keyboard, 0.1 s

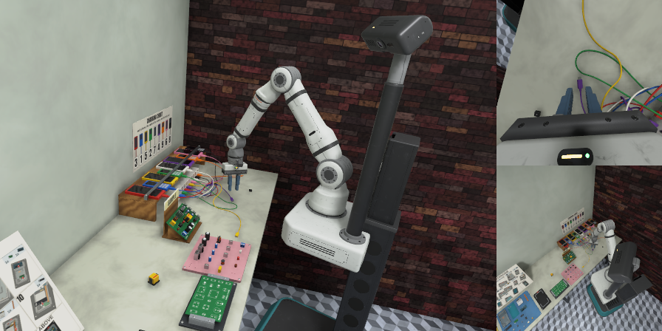R 8 681 1407, 4 99 -11, -93 0 -36, 24. Base. Camera 1549, 4 37 93, 99 -12 0

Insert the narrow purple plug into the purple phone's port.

-
